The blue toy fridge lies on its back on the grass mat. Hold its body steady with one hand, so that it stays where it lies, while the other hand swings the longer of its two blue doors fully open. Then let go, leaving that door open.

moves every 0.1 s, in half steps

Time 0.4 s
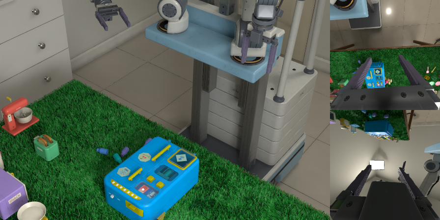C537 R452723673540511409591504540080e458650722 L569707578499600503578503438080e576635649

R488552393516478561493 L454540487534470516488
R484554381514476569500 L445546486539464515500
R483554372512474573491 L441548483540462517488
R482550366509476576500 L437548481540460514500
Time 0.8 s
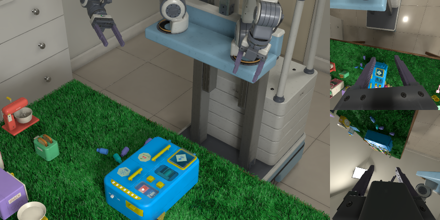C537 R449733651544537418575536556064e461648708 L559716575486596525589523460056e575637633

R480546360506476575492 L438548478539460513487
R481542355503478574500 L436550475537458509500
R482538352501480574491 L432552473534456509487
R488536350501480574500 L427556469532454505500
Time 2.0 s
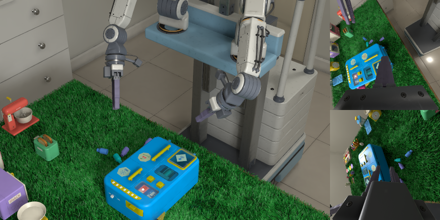C537 R456753579499576435470562573028e480651667 L522745556452579538582524552000e565657595

R577534380517472573500 L421566449516446487500
R587532385517472573500 L421566449516446487500
R596530394517474570500 L422566451517446489500
R605528405518478567500 L424566449517446489500
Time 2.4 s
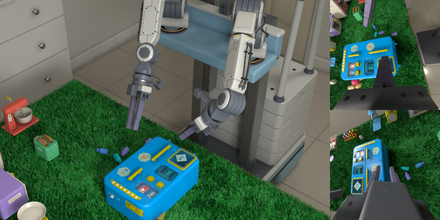C537 R471759560476577440437535570028e493659653 L509756547447579531563512577000e559666588

R614530418520480563500 L424566449517446489500
R614532437520482556500 L429560453515450490500
R606532457521486546500 L437554462513456491500
R578524477515492531500 L456538474508468495500
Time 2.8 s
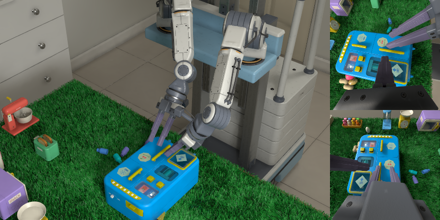C537 R490764550458573446424505565028e510670642 L497767540444580523539501592000e553675584

R544514490508496516500 L476520485
hold
L497500499
hold
hold
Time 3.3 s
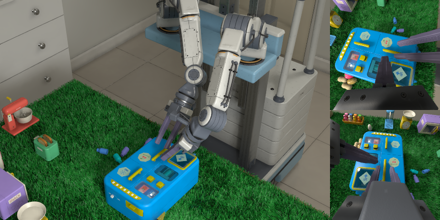C537 R493765549456572447423500564028e514674640 L495768538444580520534500594000e552677583

hold
R500502500500500500497 L500502500
R500516500500500500497 L500518500
R500532500 L502536499
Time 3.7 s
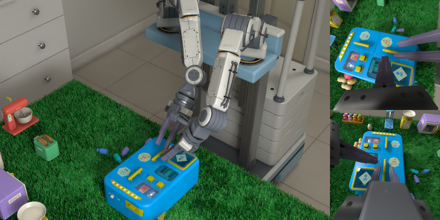C537 R493766549456572447423500564025e514674640 L495769538444580520534500594000e552677583

R500540500 L502542499
R500540500 L502538499
R500528500 L500528500
R500520500 L500528500
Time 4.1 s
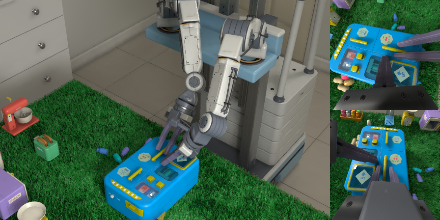C537 R493772549456572447423500564025e515678638 L495774538443580520534500594000e551680581

hold
hold
hold
R499502498500500500475
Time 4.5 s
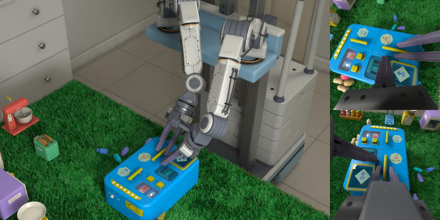C537 R494773549456572447423500564024e515679637 L495774538442579521534500594000e551681581

hold
hold
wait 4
R498496501
R497488502498500497500
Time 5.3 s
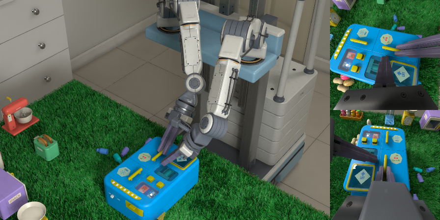C537 R494773549456572446423500564009e515679637 L495774538442579521534500594000e552681581

R494482502493500493500
R492474505488500486500
R488466508479500478500
R485458510474502472500
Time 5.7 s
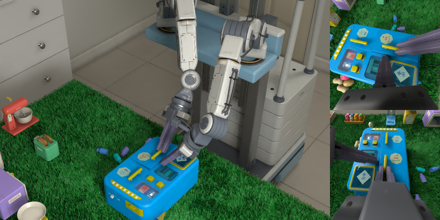C537 R493770550463571441424513563009e512675639 L495774538442579521534500594000e551681581

R485460510473502470500
R485472510476502470500
R485474510474502472500 L500530500
R483476511474502472500
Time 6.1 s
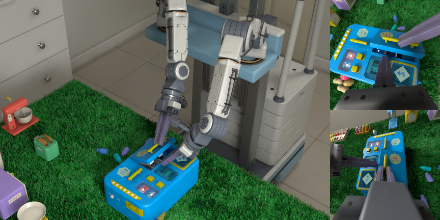C537 R490765552476567430428536559009e506668644 L495774538442579521535500594000e551681581

R482478512474502472500
R480478513473502470500
R477480515471502466500
R475480516470502465500
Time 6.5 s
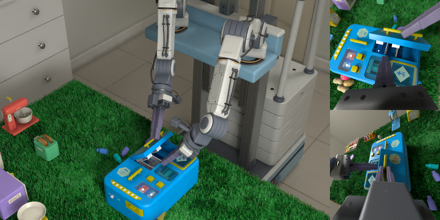C537 R487762554488558420437558552009e500665646 L495774538442579521535500594000e551681581

R476482518470502465500
R476486518470502465500
R474488519470500465500
R473490520470500462500
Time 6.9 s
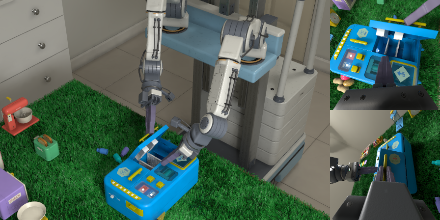C537 R484760557499544410453579539009e492666647 L495774538442579521535500594000e551681581

R473492520471500464500
R473496520470502465500
R471498521470502465500
R469502522470502465500
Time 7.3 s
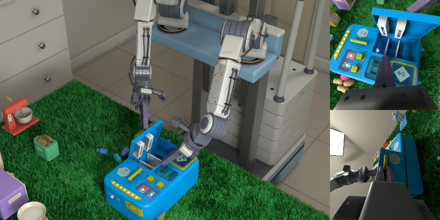C537 R479759561507526404472593523009e484671645 L495774538442579521535500594000e551681581

R469506525470502465500
R467510526470502465500
R467514526470502465500
R467518526471502466500
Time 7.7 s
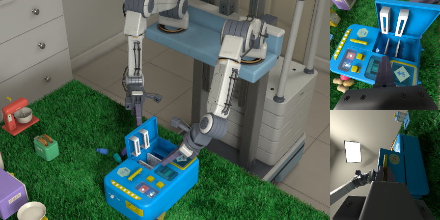C537 R475760565511506401494600505010e475683641 L495774538442579521535500594000e551681581

R469520525473502470500
R472524523478502474500
R474524519481502479500
R478524517486502483500
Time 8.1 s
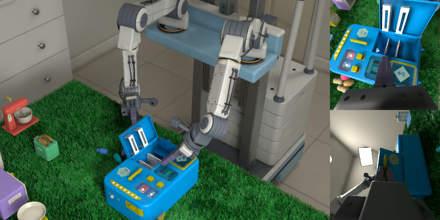C537 R471763568511490401511599491010e469695639 L495774538442579521535500594000e551681581

R481522515490502488500
hold
R490512507
hold
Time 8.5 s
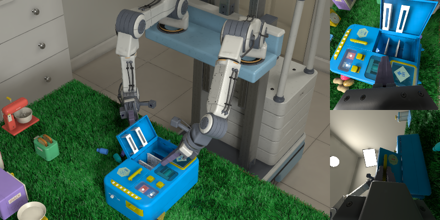C537 R469765569510485402516598487010e467701639 L495774538442579521535500594000e551681581

hold
hold
R499502498500500500500
hold
hold
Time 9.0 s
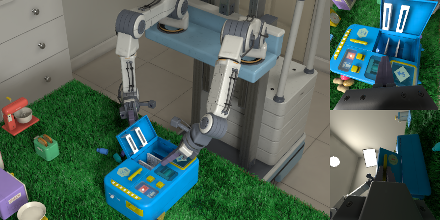C537 R469765569510485402516598486010e467702639 L495774538442579521535500594000e551681581

hold
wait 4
R497504502501502502510 L500526500
R493506507502502503500 L500522500
R490508521 L500510500
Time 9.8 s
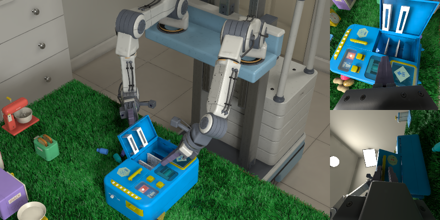C537 R469765570510485402516598487020e466701639 L495774538442579521535500594000e551681581

R486508538505502504520 L500494500
R481496555509500511500 L504464499
R477476567519500521530 L511430498499500498540
R475444567524500530500 L520398494499500498540
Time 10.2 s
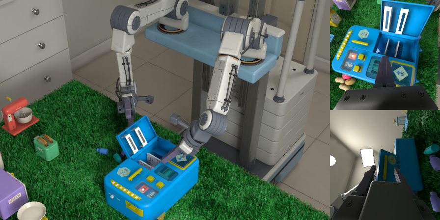C537 R466764578510491401510599492068e461697643 L495769538443580521534500594003e552677582

R476418559529500534512 L531390489500500500540
R480396546530498535500 L542388484500500500540
R484386537530498535500 L547392481500500500537
R488392525530500535500 L547404481
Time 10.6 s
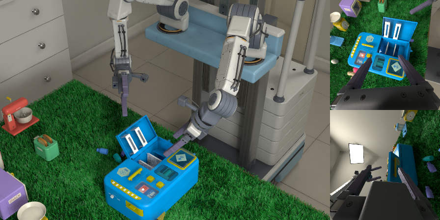C537 R462749586510510401490599509080e462670657 L502751536443580520534500594080e557669587

R492406517528500532500 L544422483
R495438510520500523500 L529450490
hold
hold
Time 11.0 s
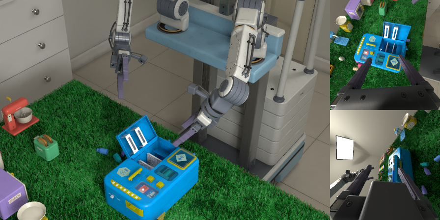C537 R461736589508524403475595521080e473653670 L507740534444580520534500594080e560665588

hold
hold
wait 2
R501500497
hold
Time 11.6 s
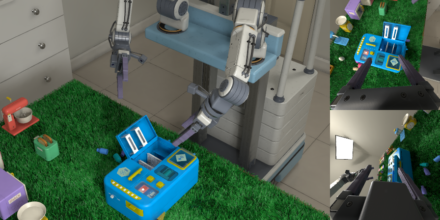C537 R461736589507524403475594521080e473652670 L507740534444580520534500594080e560665588

hold
hold
hold
hold
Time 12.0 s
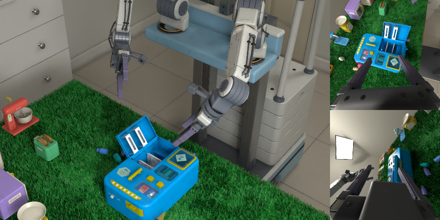C537 R461736588508524403475594521080e473653670 L507740534444580520534500594080e560666588

hold
hold
hold
hold
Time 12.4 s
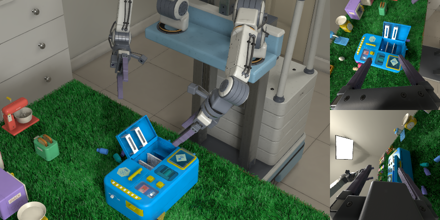C537 R461736588508524403475594521080e473653670 L507740534444580520534500594080e560666588

hold
hold
hold
hold
hold
hold
hold
hold
hold
hold
hold
hold
hold
hold
hold
hold
hold
hold
hold
R500500500
done
